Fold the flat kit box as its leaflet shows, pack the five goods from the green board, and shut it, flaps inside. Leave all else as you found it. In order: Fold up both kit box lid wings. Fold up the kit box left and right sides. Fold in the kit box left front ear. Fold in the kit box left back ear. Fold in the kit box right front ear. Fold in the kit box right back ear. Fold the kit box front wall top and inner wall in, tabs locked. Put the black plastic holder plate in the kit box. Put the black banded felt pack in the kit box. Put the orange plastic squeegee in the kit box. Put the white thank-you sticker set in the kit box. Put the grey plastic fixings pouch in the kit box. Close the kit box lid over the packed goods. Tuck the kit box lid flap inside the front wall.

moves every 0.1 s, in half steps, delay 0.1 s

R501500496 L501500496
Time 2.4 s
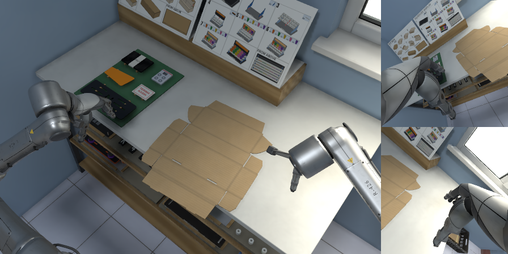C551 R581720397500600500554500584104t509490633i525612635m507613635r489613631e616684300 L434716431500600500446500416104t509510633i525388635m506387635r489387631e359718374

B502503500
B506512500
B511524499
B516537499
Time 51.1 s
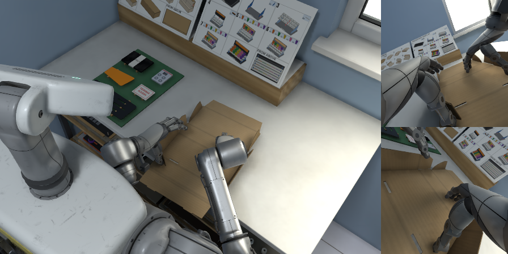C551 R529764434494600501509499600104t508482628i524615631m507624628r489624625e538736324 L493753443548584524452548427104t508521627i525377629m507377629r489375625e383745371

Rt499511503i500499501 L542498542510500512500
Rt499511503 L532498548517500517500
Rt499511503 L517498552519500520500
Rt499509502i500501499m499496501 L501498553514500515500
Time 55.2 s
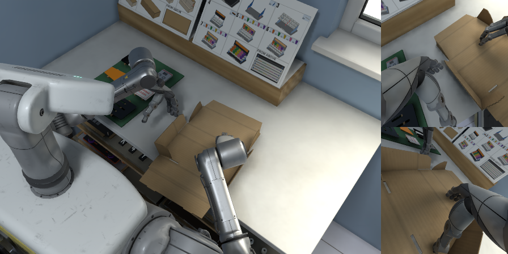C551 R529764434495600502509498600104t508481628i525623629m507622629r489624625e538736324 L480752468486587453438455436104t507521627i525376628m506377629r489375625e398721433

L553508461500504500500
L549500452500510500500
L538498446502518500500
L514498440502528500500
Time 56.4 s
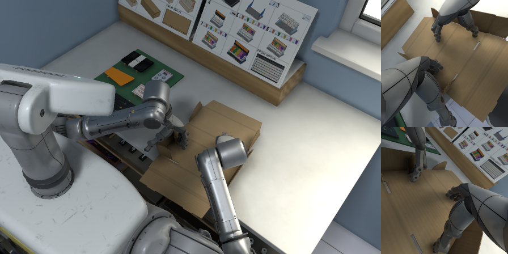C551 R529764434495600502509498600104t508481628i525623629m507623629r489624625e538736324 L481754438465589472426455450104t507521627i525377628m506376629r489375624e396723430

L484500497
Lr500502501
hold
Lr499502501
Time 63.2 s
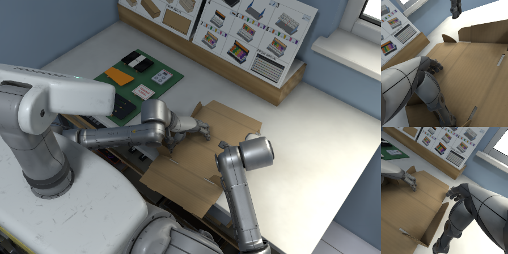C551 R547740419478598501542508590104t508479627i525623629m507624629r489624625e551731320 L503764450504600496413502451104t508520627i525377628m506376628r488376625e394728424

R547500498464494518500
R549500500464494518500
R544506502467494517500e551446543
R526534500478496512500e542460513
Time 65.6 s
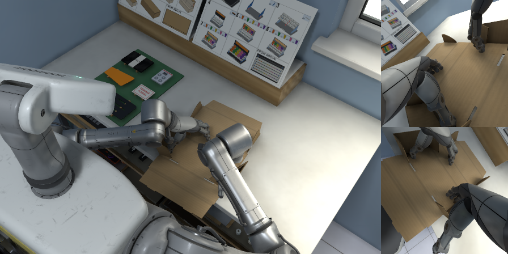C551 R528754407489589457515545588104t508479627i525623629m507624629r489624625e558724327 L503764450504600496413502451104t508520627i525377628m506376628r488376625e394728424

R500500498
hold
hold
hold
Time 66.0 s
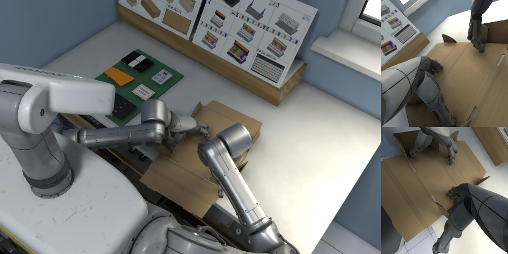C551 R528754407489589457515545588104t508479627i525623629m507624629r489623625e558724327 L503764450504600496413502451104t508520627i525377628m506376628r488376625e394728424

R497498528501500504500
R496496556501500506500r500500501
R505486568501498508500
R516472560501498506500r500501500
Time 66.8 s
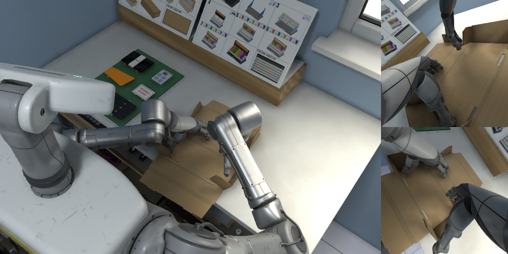C551 R533745423486589456504545589104t508479627i525623629m507624629r489624625e562714341 L503764450504600496413502451104t508520627i525377628m506376628r488376625e394728424

R518466499510468504500t500501500i500497501m500498500e545458496
R510492500517468509500t500506502i500495502m500497501r500498501e526484480
R504506499520468512500t500501500i500499501m500499501e513502472
R504506499520468512500t500503501r500498502
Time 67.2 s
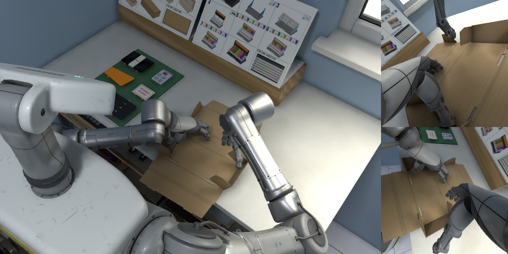C551 R536740423492592461482537591104t508482628i525620630m507621630r489622626e568709338 L503764450504600496413502451104t508520627i525377628m506376628r488376625e394728424

R505506497518468511500t500509503i500496502m500497501
R506508499519468509500t500501501i500498501m500498501r500498501
R504508499521468510500t499502500i500498500
R504508499520468512500t499496499i500501500r500498501
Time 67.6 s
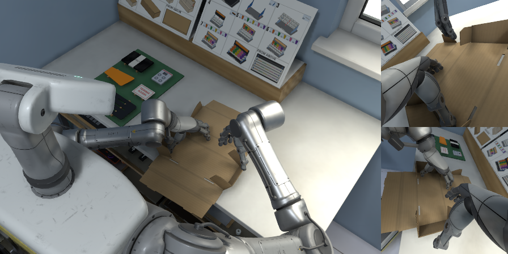C551 R537741424493596472459522588104t508486630i525618631m507620631r489620627e570710333 L503764450504600496413502451104t508520627i525377628m506376628r488376625e394728424

R507506497518468511500t499500500
R506506499518468511500t499507502i500496501m500497500r500498501
R506506499519468509500t500501501i500499501m500498502
R506508499521466510500t499502501i500499501m500499501r500498501
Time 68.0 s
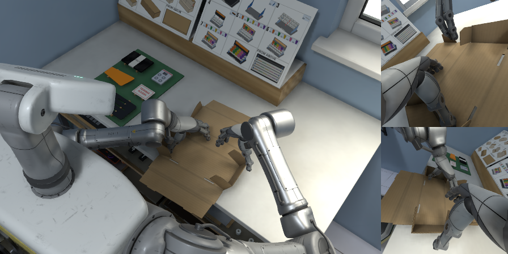C551 R538743424490598484438506578104t509488631i525616632m507618631r489618628e571710329 L503764450504600496413502451104t508520627i525377628m506376628r488376625e394728424

R506508499520466512500t499512502i500494502m500497500
R506512499518470511500t500499500i500499501m500498501r500499501
R502538500516480513500t499503501i500498501m500498501
R495562503512488512500t499512502i500493502m500496501
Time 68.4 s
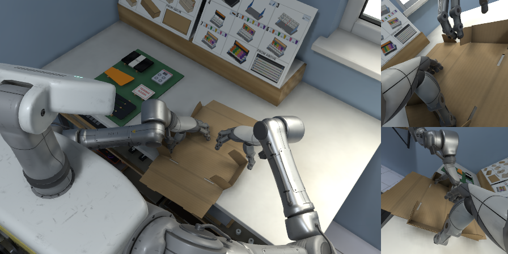C551 R539746425485599495422491562104t509491632i525615633m507616633r489617629e571711328 L503764450504600496413502451104t508520627i525377628m506376628r488376625e394728424

R478552512500496498500t499496499i500501500m500501500
R462524522489500482500m500502501
R462508522480500472500
R473510516477500470500t499495498
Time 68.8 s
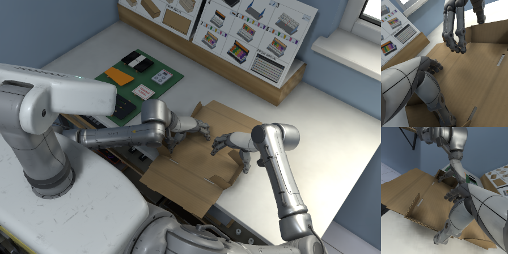C551 R535755428489599493420496560104t509488632i525615634m507616634r489617630e567713334 L503764450504600496413502451104t508520627i525377628m506376628r488376625e394728424

R486512510477500470500
R493512505477500470500t500499500
R498514502480500472500
R498516500483502479500t500501501
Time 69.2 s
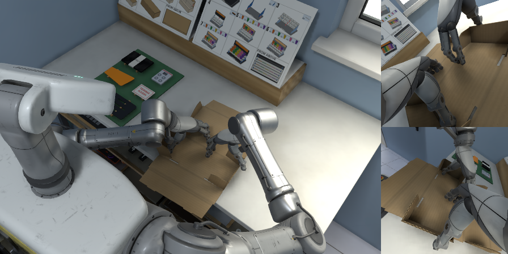C551 R533757429510596476422523558104t508484630i525616633m507616634r489617630e566709345 L503764450504600496413502451104t508520627i525377628m506376628r488376625e394728424

R500512498490502488500t500502501m499500500
R503514494
Rt500502501
hold
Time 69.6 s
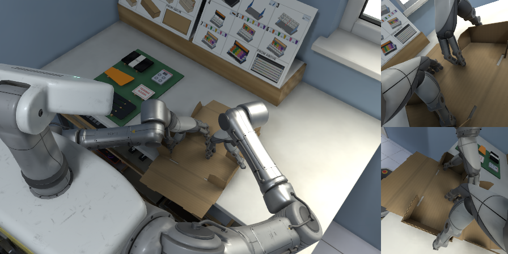C551 R533758429515595472424529558104t508485631i525616633m508616632r489617630e565708347 L503764450504600496413501451104t508520627i525377628m506375628r488376625e394728424

Rt500503501m497500502 L500496500
Rt501504500 L502458498
L503416496t500498501i500502501m500503501r500501501
R503514494495500495500m496501502 L499402496500506500500t500493502i500504502m500504501
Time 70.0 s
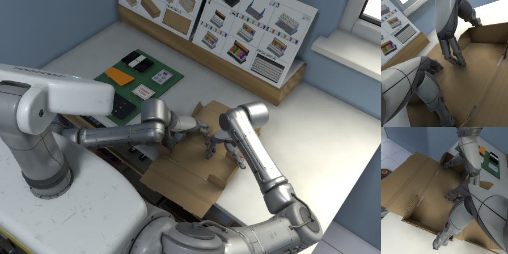C551 R533758429515595472423529558104t508487631i525616633m508615633r489617630e565708346 L503759450504600495413501451104t508520627i525377628m506376629r488376625e395726427

L492418497500514500500t500499501i500499500m500501501r500502501
Rt500499500i500499500m497502501 L485452495500526502500t500499501i500502501m500502502r500503502
Rt499503501i500497501m498501500 L478478496502536502500t499495502m501500500r500505503
Rt499507502i500495501m499499500 L474494496502540500500t500500501i500500501m500500501r500502501
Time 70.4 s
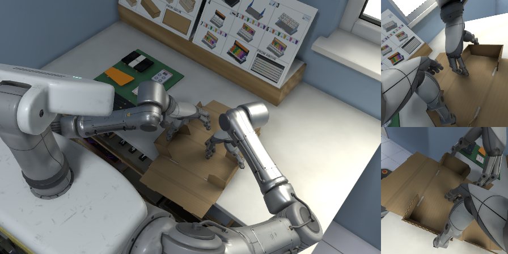C551 R533758429515595473423529557104t509488631i525615634m508615633r489617630e565708347 L501745449503600495407501463104t508517629i525380630m506379630r488379627e392720434

Rt499507502i500495502r500494502 L474496496500540498500t500498502i500502502m500503503r500503502
Rt499505501 L474496496500540500500t500498502i500504503m500504503r500505503
R503512492t499502500i500498501m498498502r500493502 L474496496502542500500t501495503i500506504m500506503r500506503
Rt499500500i500499500m498499502 L475496494502542500500t501495502i500506503m500506502r500506502
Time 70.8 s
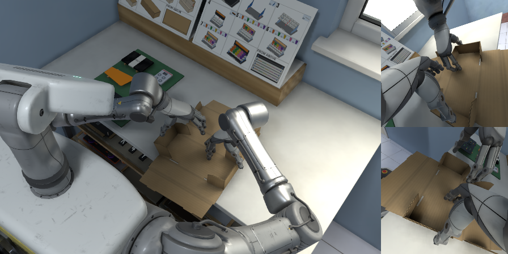C551 R533758430516595473423529557102t509493633i525610636m508615632r489616630e565708347 L496744448501600497400501491104t508514631i525383632m506382633r489384630e385712440

Rt500503502i500496500m498495503r500490501 L475494494500540500500t501494502i500507503m500506502r500505500
Rt500502502r500491501 L475494494500540500500t501495501m500505501r500505500
Rt500502501 L475496494502540500500i500504501m500504501r500505500
L475496494502540500500i500503500m500505500r500504500
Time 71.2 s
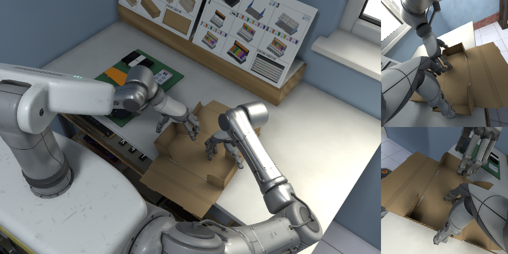C551 R533758430516595473423529557102t509492634i524605636m508615633r489605631e565708347 L490744447501600498402501520101t509507634i525390636m506390635r489391631e380704445

Rt500502501i500501500 L475496494500540500500t500499500i500503500m500505500r500505500
L475496494500540500500t501496500i500503499m500504500r500504500
L475496494502540500500t501495500i500504500m500505500r500505500
L473498489504540501500t501495500i500504500m500505500r500504500
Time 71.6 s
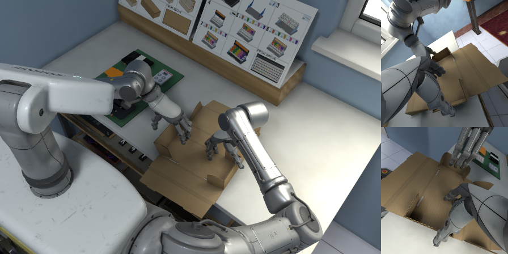C551 R533758430516595473423529557103t509491633i525606636m508615633r489604632e565708347 L485743446501600499412501547092t510503634i525395635m506395635r489397631e378698449

L471502483506536499500t501495500i500505500m500505500
L460516452513522494500t501496500
L445530421522508488500t500494501i500502500
L438536402527500482500t501486501i500506501m500505500
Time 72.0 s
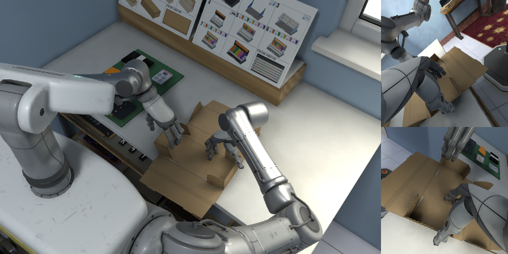C551 R533758430515595473423529557103t509491633i525606636m508614633r489604632e565708347 L478745440504600506423499564080t511497634i524401636m506401635r489400631e369698445

L436538398528500480500t500501500i500501500m500501500
L440538400528500480500t499504499m500499500e412560396
L443538405530500481500e417558384
Rt500502501 L458536426532496481500e429542394
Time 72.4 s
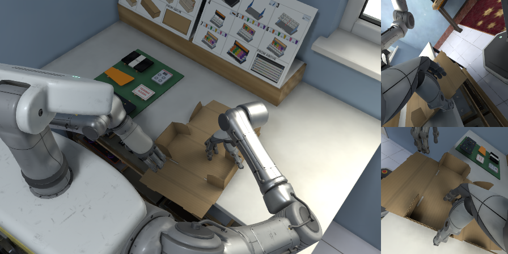C551 R533758430515595473423529557103t509491633i525606636m508614633r489604632e565708347 L465753421517595526423497563077t511495634i525402636m506402635r489400631e350709425

L472534449532494479500e441536392
L482534462532492477500e448542375
L482536464534490478500e452544354
L482534464534490478500e458536343
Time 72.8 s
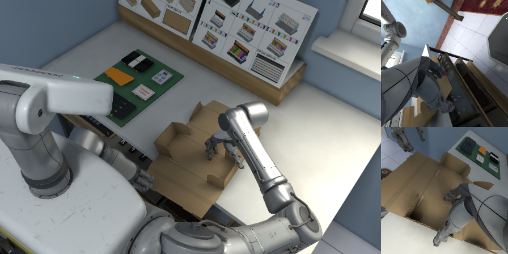C551 R533758430516595473423529557103t509491633i525606636m508614633r489604632e565708347 L460759411529583547419496559079t511496634i524402636m506401635r489400631e339717400

L484534465534492478500e466524334
L484536465536492478500e476516323
L483536467534492479500
L490524478522494488500
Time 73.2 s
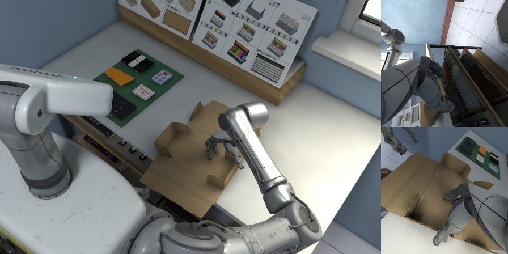C551 R533758430515595473423529557103t509491633i525606636m508614633r489604632e565708347 L456765404538565566415496553079t511496634i524402636m506401635r489400631e333721365

L495510491
hold
hold
hold
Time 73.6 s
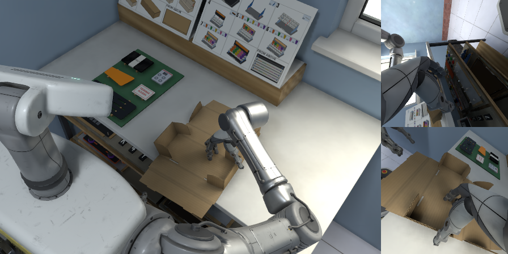C551 R533758430515595473423529557103t509491633i525606636m508614633r489604632e565708347 L455767403539558571414495551079t511496634i524402636m506401635r489400631e334721359

L502500500
Le504502489
Le509504469
Le512504455
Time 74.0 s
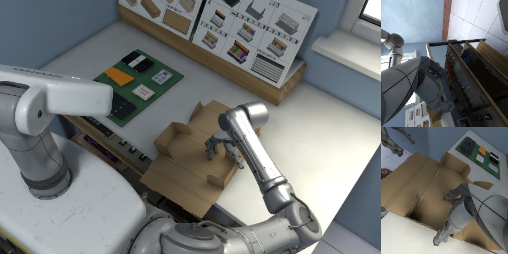C551 R533758430515595473423529557103t509491633i525606636m508615633r489604632e565708347 L455767403539558571414495551079t511496634i524402636m506401635r489400631e335721356

Le514506452
Le516506456
hold
hold
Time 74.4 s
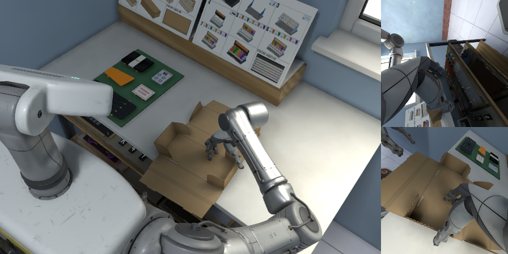C551 R533758429515595473423529557103t509491633i525606636m508615633r489604632e565708347 L455767403539558571414495551079t511496634i524402636m506401635r489400631e337722348

hold
R507514493494500497500t500501501i500501500m499496503 L511536516
R507516493496500497500t500499500i500504499m498498502r500505499 L521566534
Rt499496498i500508497m499501500r500511498 L527562543
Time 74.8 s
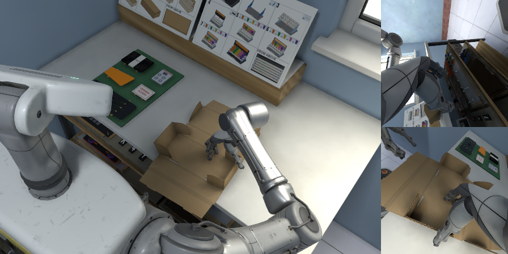C551 R533758429515595473423528557104t509490633i525608635m508615633r489605632e565708347 L457774406539558571414495551079t511496634i524402636m506401635r489400631e340725351

Rt499494497i500509496m498503499r500513497 L525530541
Rt499495498i500507498 L518490527498500500500
Rt499494498i500502500r500503499 L509456516496502501500
Rt498493497i500497501m498501501r500497502 L507438509489504502500e486494560
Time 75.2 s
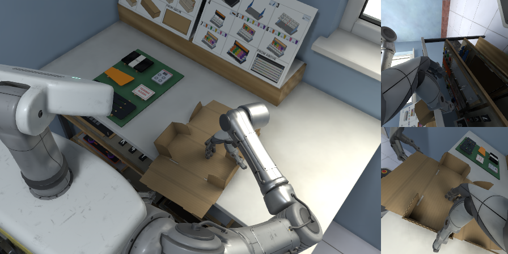C551 R533758429515595473423528557104t508482630i525617632m509616631r489618629e565708346 L461774413539559570414496551079t511496634i524402636m506401635r489400631e343728359

Rt498495498i500496501m498499502r500501500 L509434516485508504500e485490587
Rt500509501i500497501 L511438528481512505500
Rt500513503i500498501m498499502 L516442539477516506500
Rt500511501i500489503m498490504r500486502 L516452547474520508500r499501500
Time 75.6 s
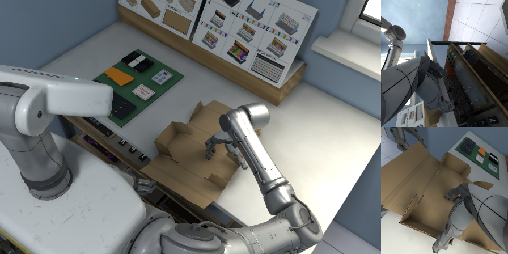C551 R533758430515595474423528558104t508486630i525613634m508616631r489618629e565708346 L463762417542569559419500558079t511496634i524402636m506401635r490400631e340724382

Rt499507501i500489503 L517462552474524508500
Rt499505501i500491502m499490504 L515472553474528510500r498501500
Rt499502500i500497501 L515476553474530510500
Rt498498499i500501500m499493503 L515480553472532509500r498502501e537372671
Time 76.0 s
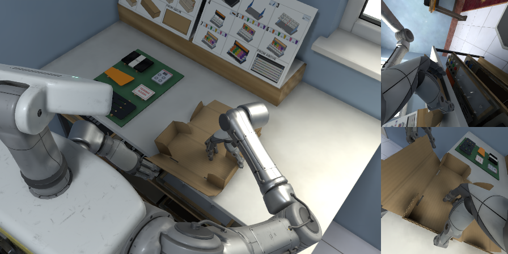C551 R533758430515595474423528558099t509492631i525601637m508613633r489604631e565708346 L467757426547580538431506572079t511496634i524402636m506401635r489400631e342706420

Rt498495499i500503500m499494503 L515484553472530509500
Rt498495498i500504499m499495502 L514486549474530510500
Rt499496498i500512496m499504499r500514498 L512488547474530510500
Rt499497499 L515488541474530508500r499504500
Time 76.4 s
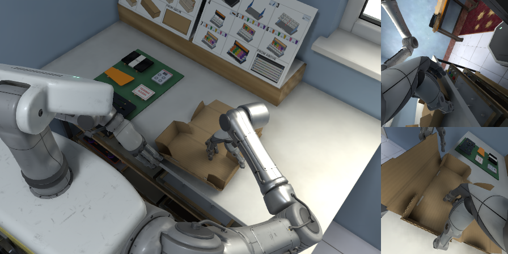C551 R533758430515595474423528558104t508486629i525608635m507614633r489608631e565708346 L469755435547587513448516584079t511496634i524402636m506401635r489399631e353684445

Rt499497499i500508497 L516486535475528506500
Rt499500500i500502499 L513488520483520503500
Rt499508502i500496501m500499502 L507492509r499503500
Rt499518505i500490503m500496503 Lr499503500
